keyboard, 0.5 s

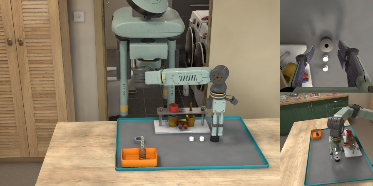R 324 815 1569, 0 100 0, 3 0 -100, 58. Base. Camera 879, 0 38 92, 100 0 0

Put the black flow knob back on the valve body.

> d1 f2
